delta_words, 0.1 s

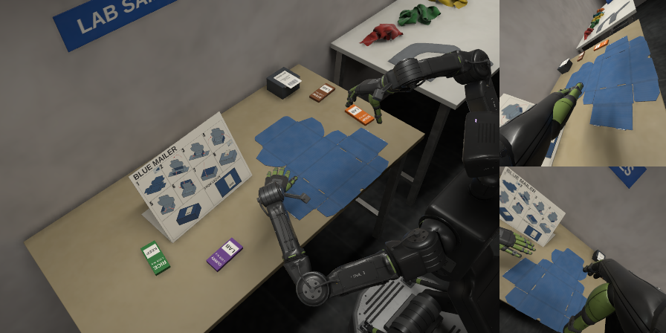R 300 933 1015, 0 100 0, -68 0 74, 96, tips 15 -12 123, 21 106 124, 4 106 125, -13 107 122, -28 104 102. L 30 1210 899, 0 99 14, -19 13 -97, 28, tips 56 -104 75, 26 -140 101, 4 -153 102, -18 -145 97, -39 -120 89. Base. Camera 2186, -5 76 65, 100 7 0

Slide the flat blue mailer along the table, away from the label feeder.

R right 0 tipaway 0 L right 9 down 31 away 7 tipaway 3 cw 2 tipright 2 open 1t501500500i501497496m500500500r500500500l500497497 B500500500
